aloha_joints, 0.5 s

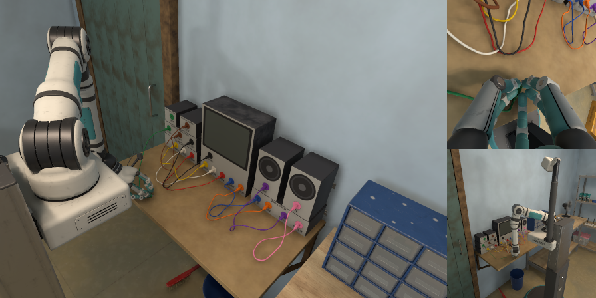R joints -58 62 120 98 -44 111, 380 183 28, 52 -47 -71, -80 -56 -21, 15, tips 0 -16 146, 15 -5 147, 9 12 146, -7 14 146, -14 -6 146. Torso joints 894. Base. Camera -96 -623 853, 63 55 -55, 69 -72 7
[-1.007, 1.078, 2.099, 1.706, -0.769, 1.936, 0.10, 0.000, -0.016, 0.146, 0.015, -0.005, 0.147, 0.009, 0.012, 0.146, -0.007, 0.014, 0.146, -0.014, -0.006, 0.146, 0.894, 0.000, 0.000, 0.000]

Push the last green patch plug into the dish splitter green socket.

[-1.006, 1.112, 2.078, 1.691, -0.767, 1.955, 0.10, 0.000, -0.015, 0.146, 0.015, -0.005, 0.147, 0.009, 0.013, 0.147, -0.011, 0.012, 0.147, -0.016, -0.004, 0.147, 0.894, 0.000, 0.000, 0.000]
